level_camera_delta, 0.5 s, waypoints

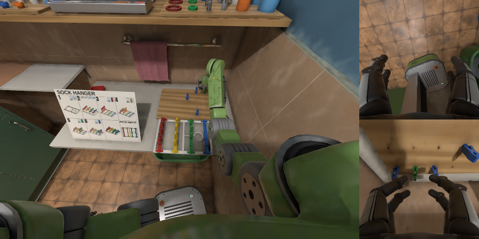R 186 552 685, 3 86 51, -100 1 5, 42, tips 19 -29 146, 18 29 147, -18 28 147, -18 -28 146. L -441 787 -111, 0 100 0, 23 0 97, 126, tips 18 74 147, 18 -74 147, -18 -74 147, -18 74 147. Base. Head -12 54. Camera 1471, 0 81 58, 100 0 0

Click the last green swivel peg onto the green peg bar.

R517516556501500500501t500501500i500500500m500500500r500500500 L500500500
